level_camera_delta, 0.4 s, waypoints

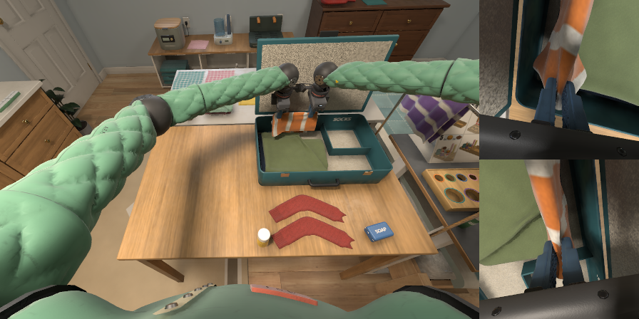R 309 634 742, 0 99 12, -1 -12 99, 9. L 165 634 740, 0 99 13, 1 13 -99, 9. Base. Head 0 52. Camera 1620, -2 79 61, 100 2 0

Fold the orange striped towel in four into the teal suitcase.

R499512498523500500496 L497512499523500501497 B500500500 E499500
